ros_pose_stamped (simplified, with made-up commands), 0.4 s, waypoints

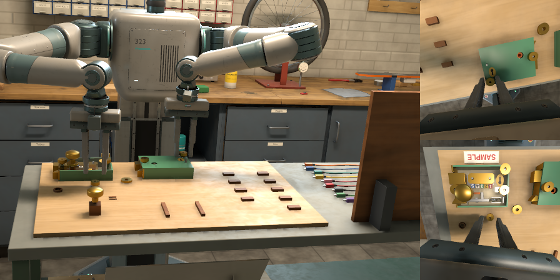R 530 -218 942, 0 0 -100, 15 99 0, 37. L 392 55 944, 1 0 -100, -6 -100 0, 31. Base. Camera 2021 -291 1481, -93 24 -28, 23 97 7
right_pose: {position: {x: 0.5303, y: -0.2177, z: 0.9422}, orientation: {x: 0.076, y: 0.997, z: 0.002, w: 0.001}}
right_gripper: {position: 0.0369}
left_pose: {position: {x: 0.3924, y: 0.0550, z: 0.9439}, orientation: {x: 1.000, y: -0.028, z: 0.003, w: 0.002}}
left_gripper: {position: 0.0314}
base: {forward: 0.0000, left: 0.0000, turn_left: 0.000}

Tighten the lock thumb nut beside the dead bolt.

right_pose: {position: {x: 0.5303, y: -0.2179, z: 0.9422}, orientation: {x: 0.076, y: 0.997, z: 0.002, w: 0.002}}
left_pose: {position: {x: 0.3923, y: 0.0546, z: 0.9432}, orientation: {x: 0.928, y: 0.371, z: 0.002, w: 0.000}}
left_gripper: {position: 0.0134}
base: {forward: 0.0001, left: -0.0001, turn_left: 0.000}
